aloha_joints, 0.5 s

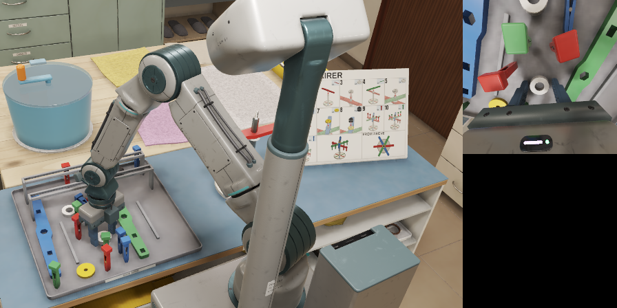R joints -19 47 9 111 -17 23 19, 483 207 838, 1 0 -100, 38 -93 0, 49. Torso joints 588. Base. Camera -497 534 1901, 65 -46 -60, -51 -85 10
[-0.333, 0.822, 0.153, 1.939, -0.296, 0.396, 0.325, 0.45, 0.588, 0.000, 0.000, 0.000]

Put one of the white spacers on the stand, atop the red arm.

[-0.322, 0.798, 0.155, 1.951, -0.287, 0.407, 0.327, 0.25, 0.588, 0.000, 0.000, 0.000]
